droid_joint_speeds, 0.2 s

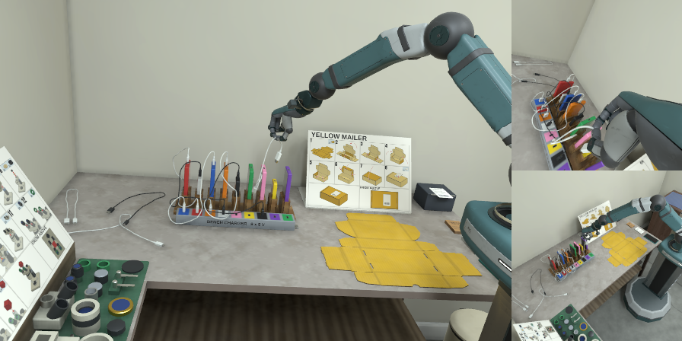R joints 50 41 83 15 12, 521 -521 313, 15 2 -99, 50 -87 6, 0, tips 16 39 106, 20 47 107, 6 45 63. Torso joints 767. Base. Camera 695 742 707, -9 -93 -37, -99 6 10

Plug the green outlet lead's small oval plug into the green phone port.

[0.00, -0.46, 0.78, -0.32, -0.18, 1.00, 0.000, 0.000, 0.000, 0.000, 0.000, 0.000, 0.000, 0.000, 0.000, 0.000, 0.000, 0.000, 0.00]
